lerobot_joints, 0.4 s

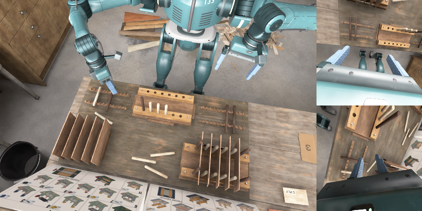R joints 88 57 -74 94 -82 83 89, 519 -254 163, 19 32 -93, 75 56 35, 36. L joints 127 53 -96 110 -66 92 -123, 412 196 286, 17 -13 -98, -4 -99 13, 110. Torso joints 362. Base. Camera 893 35 874, -43 -11 -90, -24 97 0
{"right_j1.pos": 87.7, "right_j2.pos": 57.2, "right_j3.pos": -74.4, "right_j4.pos": 94.2, "right_j5.pos": -81.9, "right_j6.pos": 83.3, "right_j7.pos": 89.2, "right_grip.pos": 32, "left_j1.pos": 126.7, "left_j2.pos": 52.6, "left_j3.pos": -96.0, "left_j4.pos": 109.7, "left_j5.pos": -65.6, "left_j6.pos": 92.4, "left_j7.pos": -122.6, "left_grip.pos": 100, "t1.pos": 362.0, "forward.pos": 0.0, "left.pos": 0.0, "turn_left.pos": 0.0}

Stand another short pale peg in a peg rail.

{"right_j1.pos": 85.7, "right_j2.pos": 67.0, "right_j3.pos": -76.4, "right_j4.pos": 107.5, "right_j5.pos": -98.2, "right_j6.pos": 76.8, "right_j7.pos": 69.5, "right_grip.pos": 32, "left_j1.pos": 126.7, "left_j2.pos": 52.5, "left_j3.pos": -96.0, "left_j4.pos": 109.7, "left_j5.pos": -65.6, "left_j6.pos": 92.4, "left_j7.pos": -122.6, "left_grip.pos": 100, "t1.pos": 362.0, "forward.pos": 0.0, "left.pos": 0.0, "turn_left.pos": 0.0}
